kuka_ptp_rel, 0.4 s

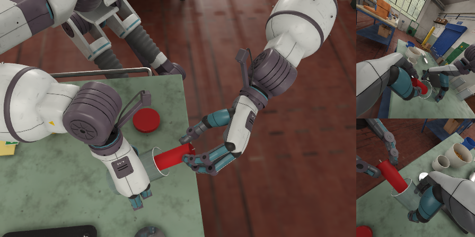R joints 92 96 -45 120 91 -86 54, 534 -501 97, -33 25 -91, 83 -39 -41, 63, tips 22 17 153, 29 100 155, 6 100 155. L joints 136 10 -101 93 131 -16 39, 618 -398 165, -58 -65 -48, -75 66 2, 27, tips 22 -34 153, 30 -81 154, 6 -83 154. Torso joints 290. Camera 833 -713 845, -35 44 -83, 77 63 1

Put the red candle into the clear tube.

R: GRIP(48.1)
L: PTP_REL {A1 0.84, A2 -3.46, A3 -3.36, A4 0.45, A5 -1.47, A6 4.88, A7 2.93}
L: GRIP(12.1)
